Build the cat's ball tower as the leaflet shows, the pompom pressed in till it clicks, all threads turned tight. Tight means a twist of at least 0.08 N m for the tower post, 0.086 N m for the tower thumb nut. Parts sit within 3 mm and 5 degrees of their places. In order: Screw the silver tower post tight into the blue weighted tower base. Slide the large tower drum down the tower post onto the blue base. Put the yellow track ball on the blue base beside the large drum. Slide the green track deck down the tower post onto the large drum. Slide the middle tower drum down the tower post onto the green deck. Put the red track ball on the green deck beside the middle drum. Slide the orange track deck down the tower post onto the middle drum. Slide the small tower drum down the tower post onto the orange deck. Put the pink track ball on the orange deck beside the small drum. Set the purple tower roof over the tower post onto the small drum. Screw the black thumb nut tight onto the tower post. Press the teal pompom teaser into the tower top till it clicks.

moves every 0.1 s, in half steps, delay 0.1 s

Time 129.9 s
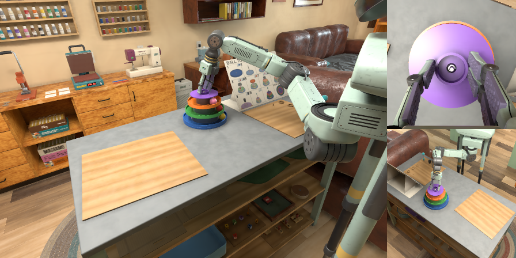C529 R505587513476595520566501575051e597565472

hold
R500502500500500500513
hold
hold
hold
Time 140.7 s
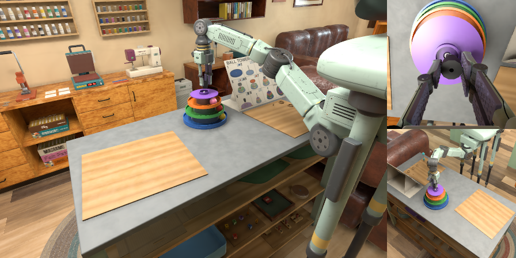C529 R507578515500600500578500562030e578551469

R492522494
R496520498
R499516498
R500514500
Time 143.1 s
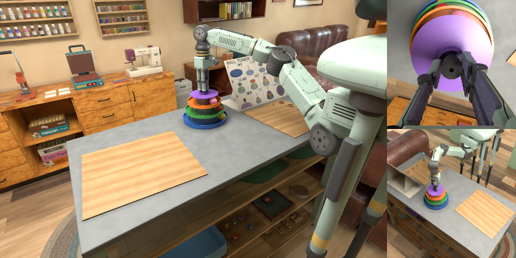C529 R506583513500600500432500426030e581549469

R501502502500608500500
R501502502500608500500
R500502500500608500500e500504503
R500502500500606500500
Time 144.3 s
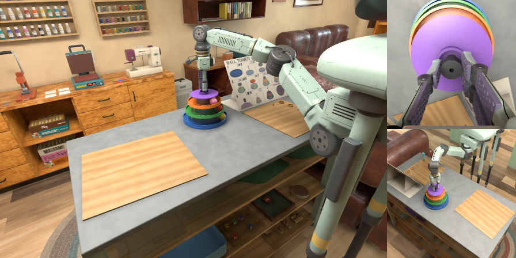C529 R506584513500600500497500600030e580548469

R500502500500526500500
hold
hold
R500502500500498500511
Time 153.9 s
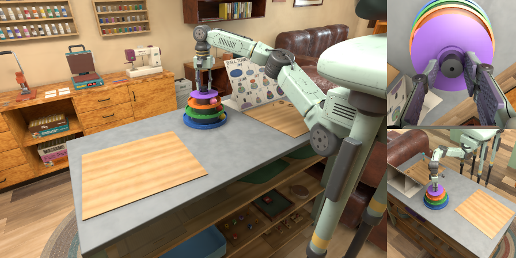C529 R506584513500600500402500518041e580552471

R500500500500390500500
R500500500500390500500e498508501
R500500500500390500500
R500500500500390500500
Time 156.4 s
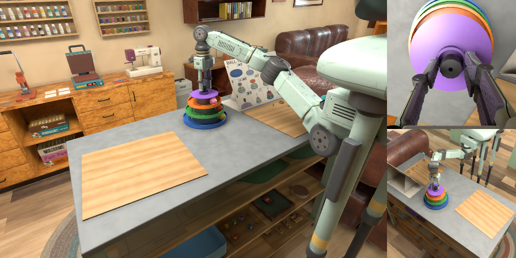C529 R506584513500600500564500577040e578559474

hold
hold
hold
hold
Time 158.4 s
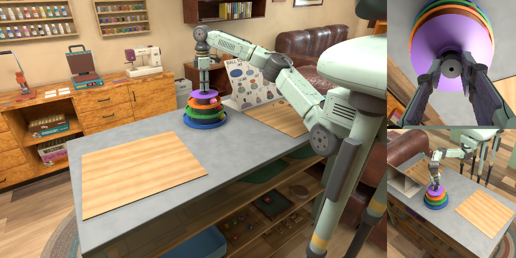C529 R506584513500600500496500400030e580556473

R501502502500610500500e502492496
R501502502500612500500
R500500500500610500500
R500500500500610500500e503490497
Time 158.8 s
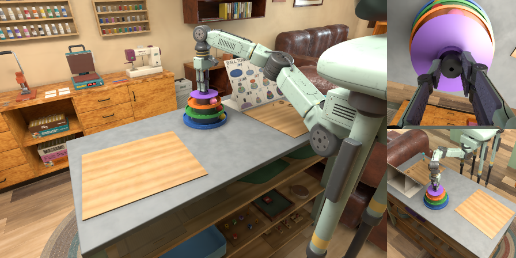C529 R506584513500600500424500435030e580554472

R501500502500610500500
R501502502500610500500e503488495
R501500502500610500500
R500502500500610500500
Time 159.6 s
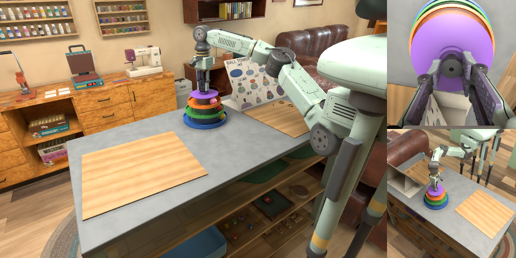C529 R506584513500600500441500580030e580550470

R500500500500610500500
R500500500500588500500
R500500500502544499500
hold
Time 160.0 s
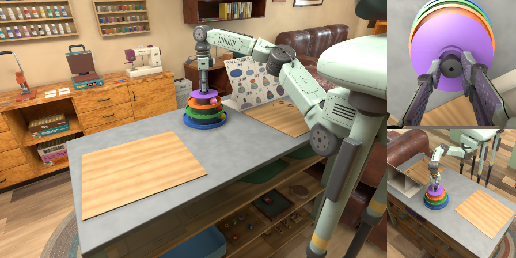C529 R506584513500600499511501599030e580548469

R501500502
hold
hold
R501500502502500499511
hold
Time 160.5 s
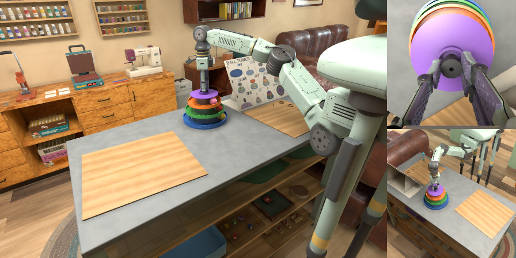C529 R506584513500600500517500599030e580548469

hold
hold
R499500498500492500500
R499500498500454500500e502500499
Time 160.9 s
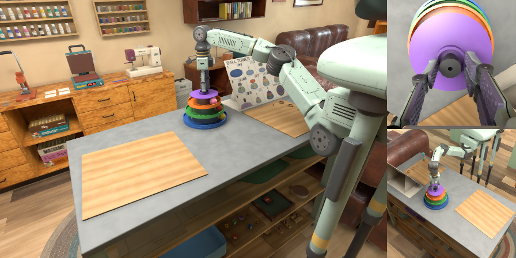C529 R506584513500600500517500599041e580548469

R500502500500414500500
R500500500500392500500
R500500500500390500500e501510507
R500500500500390500500
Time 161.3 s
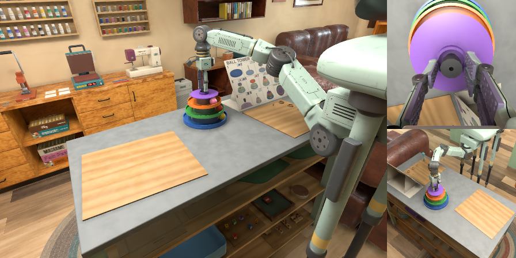C529 R506584513500600500465500594041e580550470

R500500500500390500500e498508504
R500500500500388500500
R500500500500390500500
R499500498500390500500e498508504
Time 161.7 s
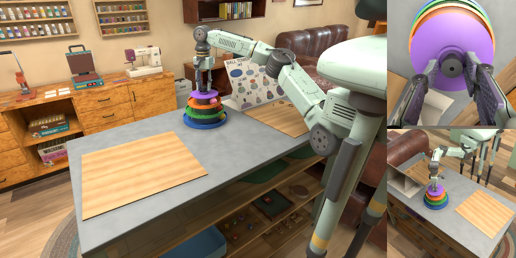C529 R506584513500600500407500537041e581552471

R500500500500388500500
R500500500500390500500
R500500500500390500500e497506503
R497502500500388500500
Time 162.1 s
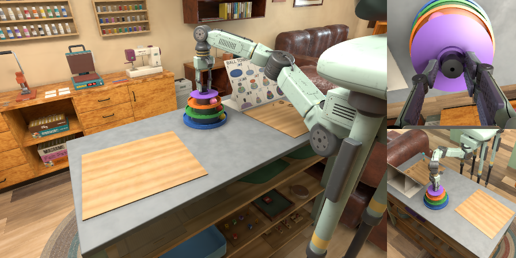C529 R506584513500600500409500458041e581554472

R500500500502392499500
R500500500502388499500e497506503
R500500500500390500500
R500500500500388500500e500504503
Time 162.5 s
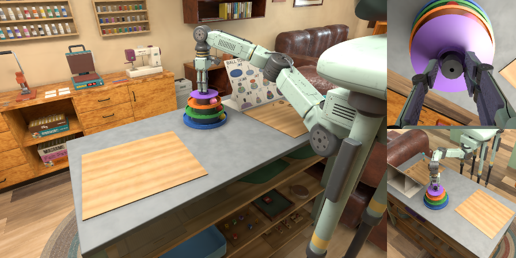C529 R506584513500600500469500405041e580556472

R500502500500390500500
R500500500500390500500
R500500500500390500500e496502501
R500500500500388500500
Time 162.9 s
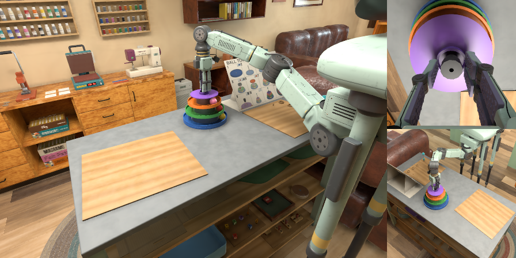C529 R506584513500600500549500413041e580557473

R500500500500390500500
R500500500500390500500e498506501
R500500500500390500500
R500500500500388500500
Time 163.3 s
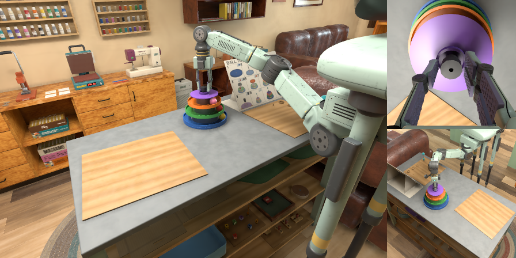C529 R506584513500600500597500476041e579558474

R500500500500390500500e500502500
R500500500501390502500
R500498500501398502500
R500500500500436500500
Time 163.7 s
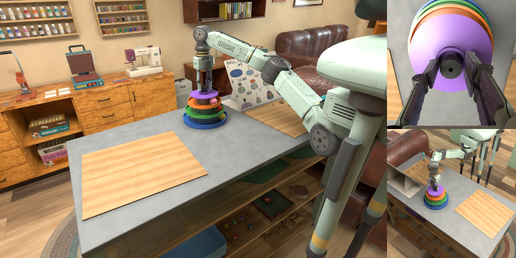C529 R506584513500600500583500556041e579559474

R500502500500478500500
hold
R500500500500500500460
hold
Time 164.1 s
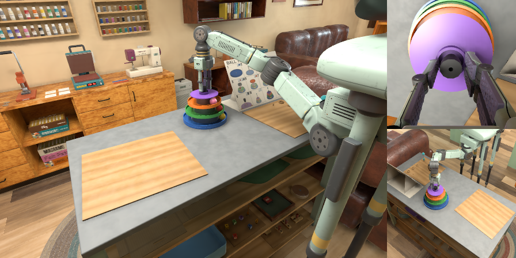C529 R506584513500600500564500577041e579560474

hold
hold
hold
hold
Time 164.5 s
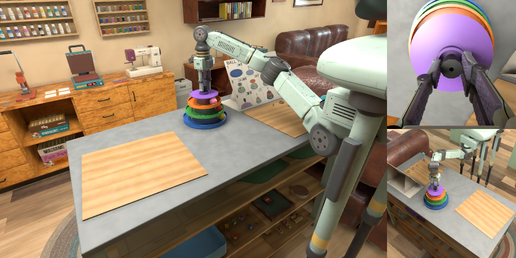C529 R506584513500600500564500577031e579560474

hold
hold
R500500500500508500500
R501500502500544500500e502492499
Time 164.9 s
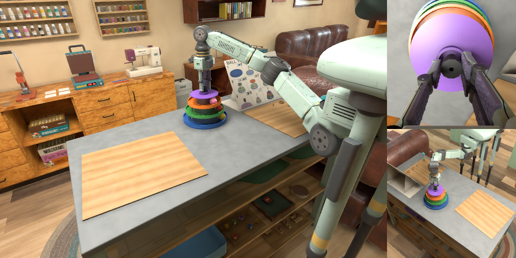C529 R506584513500600500564500577030e579560474

R501500502500582500500
R501500502500602500500
R501500502500606500500e502494499
R501500502500606500500
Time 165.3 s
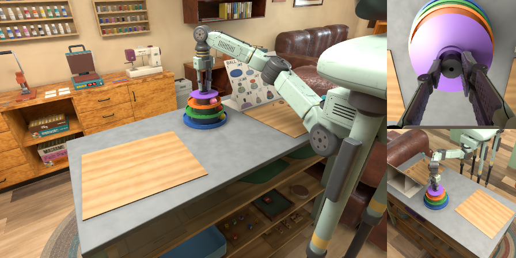C529 R506584513500600500593500536030e579560474

R501500502500606500500e503492497
R501500502500606500500
R501500502500606500500
R501500502500604500500e500492497
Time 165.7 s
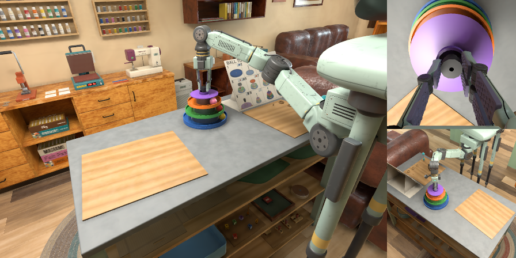C529 R506584513500600500591500460030e579558474

R501500502500604500500
R501500502500604500500e503490497
R501500502500606500500
R501500502500606500500
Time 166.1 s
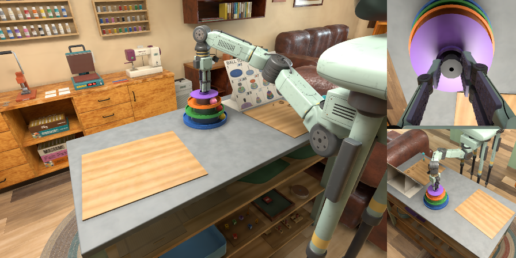C529 R506584513500600500537500407030e579557473

R501500502500608500500e502492496
R501500502500608500500
R501500502500606500500
R501500502500604500500e505490496
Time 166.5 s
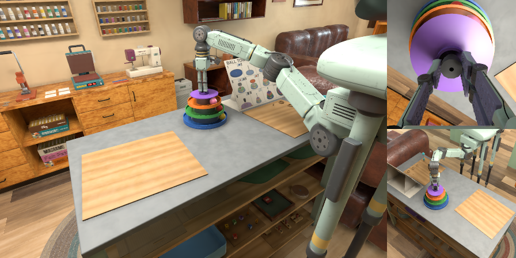C529 R506584513500600500460500408030e580555472

R501500502500604500500
R501500502500610500500
R501500502500608500500e503490495
R501500502500608500500
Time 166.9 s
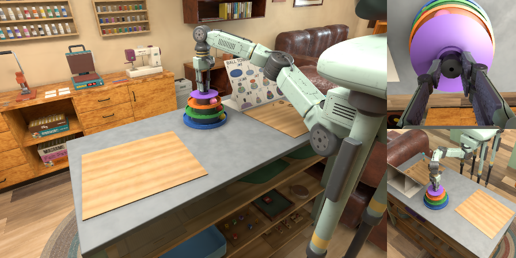C529 R506584513500600500408500461030e580554472

R500500500500602500500
R500500500500566500500
hold
hold
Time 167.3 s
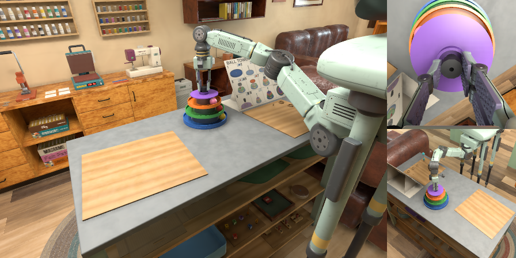C529 R506584513500600500403500525030e580553471

R501500502
hold
hold
R501500502500504500514
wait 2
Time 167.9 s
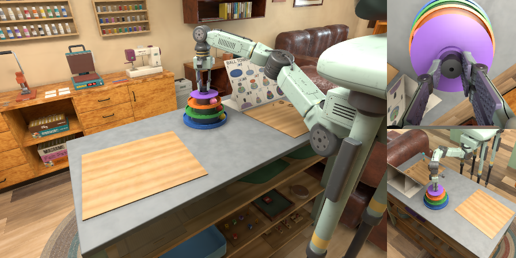C529 R506584513500600500404500527031e580553471

hold
hold
hold
R499500498500474500500e503496497
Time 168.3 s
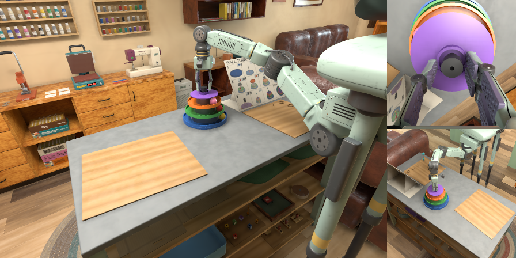C529 R506584513500600500404500528044e580553471

R499500498500430500500
R500500500500400500500
R500500500500390500500e500508503
R500494500500412500500
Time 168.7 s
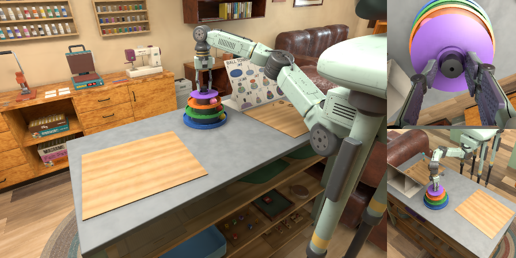C529 R506584513500600500401500485044e580553472

R500480500500458500500
R502474499500488500500
R504474499500498500500
R516480497499494498500
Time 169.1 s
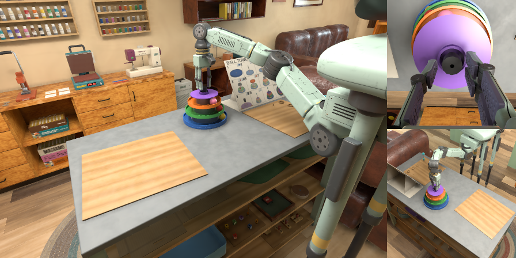C529 R506581513500600500415500447044e579553471

R533490495496488498500
R556500491493478495490
R574508488491472492500e564498513
R585512484489468491500e572498512
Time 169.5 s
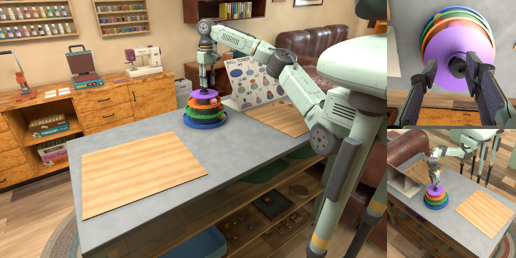C529 R513578512502600497420500440044e584552472

R590514485489466491500e575498509
R590516485489464488500e572492501
R593516485491464487500e573486495
R593518485491464487500e571484491
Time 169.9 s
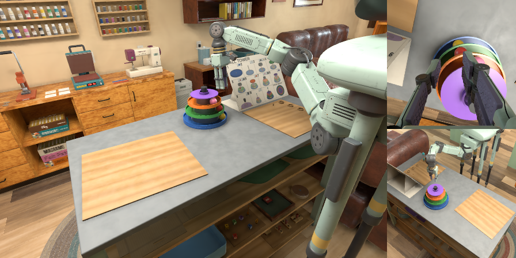C529 R531581509510599492438500422034e600551473

R590518485491466487500e568484486
R592518486491464487500e566484482
R590518485494464487500e565486480
R593518485495464486500e567488476
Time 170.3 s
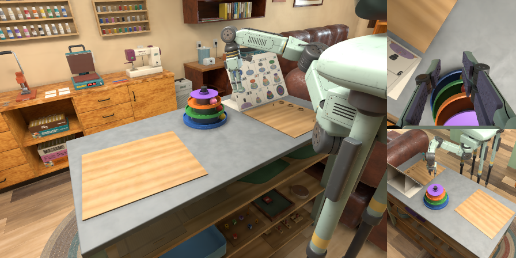C529 R551585505521597491460500408034e616547470

R592518486495466486500e564492476
R592518486495466486500e565496475
R592518486497464484500e567498473
R589518486500464484500e567500470
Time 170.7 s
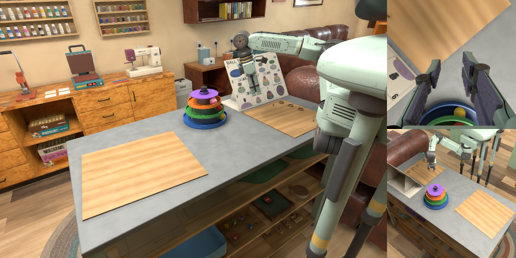C529 R571589502533594496486500401034e631546465

R589520486500466484500e569504466
R592520486501466486500e571508462
R590520488501464486500e572510458
R590518488501466486500e571512454
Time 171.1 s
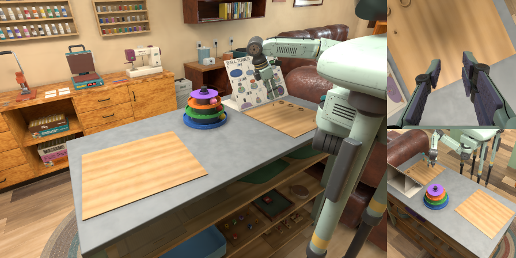C529 R590593499543590506512501401034e646547457

R587518487501466486500e575528455
R590520488504466486500e578536450
R590522488505466488500e578534437
R587522487507466486500e577530424
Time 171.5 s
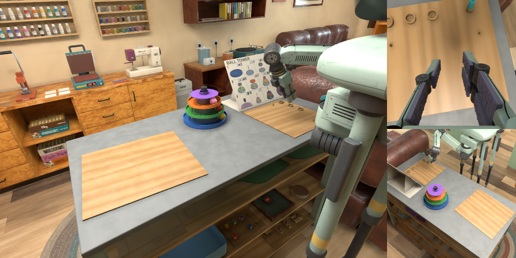C529 R609598496548585520538500407034e662552447

R587520487507466486500e574528411
R587520487506466489500e569524394
R589524486509464489500e569536378
R583524486509466489500e560550381
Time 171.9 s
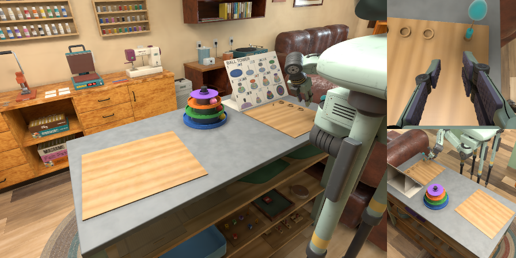C529 R629602493548580537561500420034e678558428

R573524489508470491500e547558390
R559522491506478495500e532550406
R537518494505486496500e518534436
R520512496503492497500e507518465
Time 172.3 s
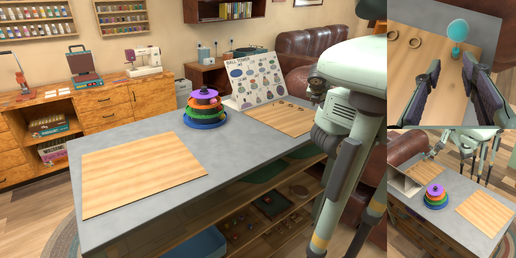C529 R644607491543574551577500436034e689569404

Re502510490
hold
hold
hold
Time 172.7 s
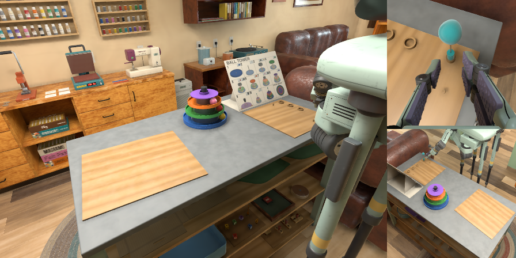C529 R647609490542573554579500438034e690572399

R505506506
R509512513
R514524522
R521530530
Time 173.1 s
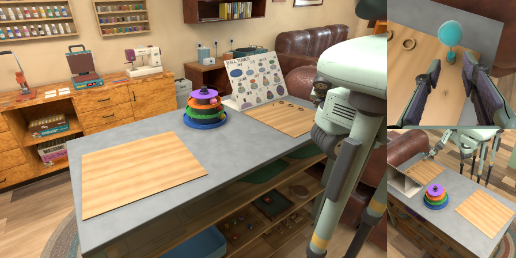C529 R648611492542573554579500438034e690573400

R522530528
R518524524500500500500
R512518516
R509514513
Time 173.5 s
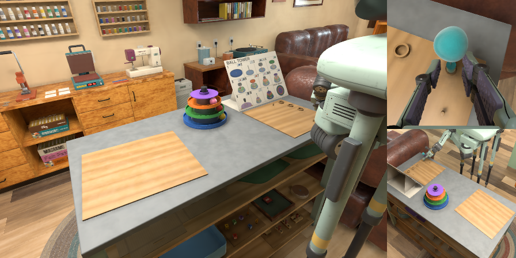C529 R652617498542573554579500438034e691576401

hold
R501502502
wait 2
R500500500500500500466
hold
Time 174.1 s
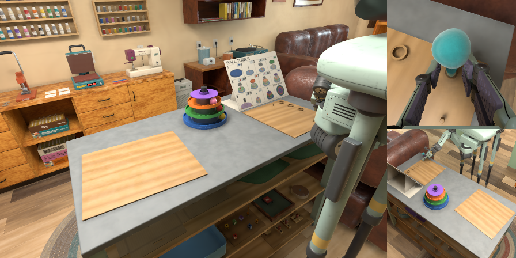C529 R653618499542573554579500438034e691578402

hold
hold
hold
hold
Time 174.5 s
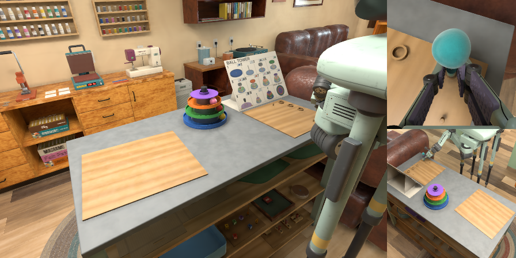C529 R653618499542573554579500438016e691578402

hold
hold
hold
hold
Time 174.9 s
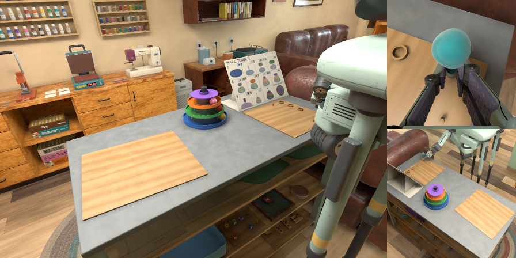C529 R653618499542573554579500438015e691578402

R500492500
R500480500
R493468501
R483458502500496500500
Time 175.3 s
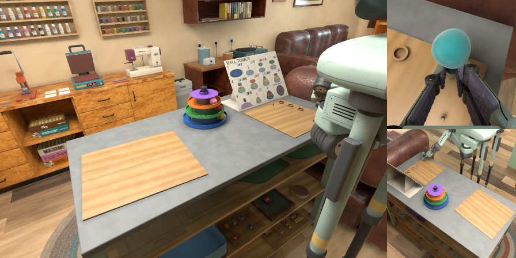C529 R653616499542573554579500438014e691577402

R461450505500492500500e490466519
R434446507500486500500
R411448511500482500500
R401452512500478500500
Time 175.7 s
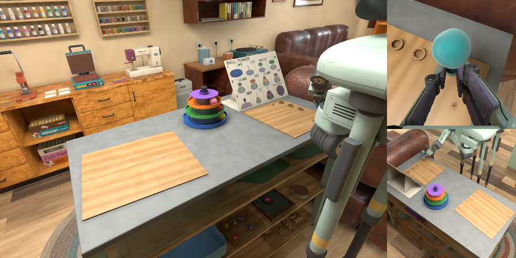C529 R645606500539573556582500443014e689570406

R400456510500478500500
R399456509500478500500e467460563
R397458510500478500500e462458563
R396460512500478500500e459462565
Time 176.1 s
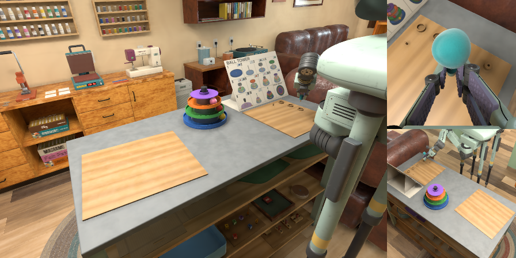C529 R624596502530573562590500456014e683563420

R396462512498478501500e456468565
R397464510500478503500e453474562
R397464510501478502500e451498578
R394462510500476500500e445500580
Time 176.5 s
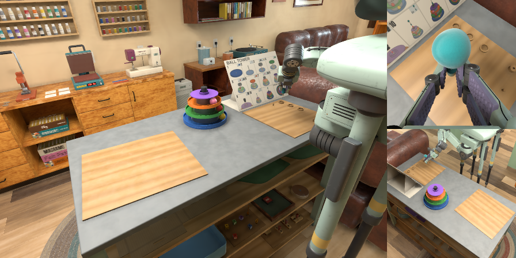C529 R601587505520573565596500471014e673555434

R396466512500478500500
R396464512501478502500
R393464511501476502500
R394466510501476502500e429500562
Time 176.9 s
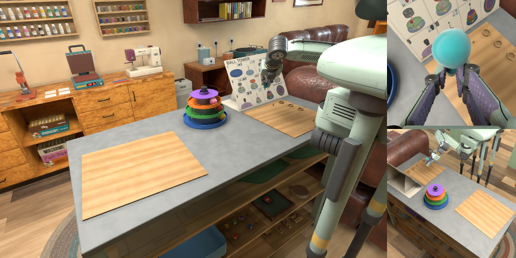C529 R578579507509574567599500488014e660552450

R393466509501476502500e424504562
R394470510500478500500
R393470511503478500500e419500547
R392470510503476500500e417512548
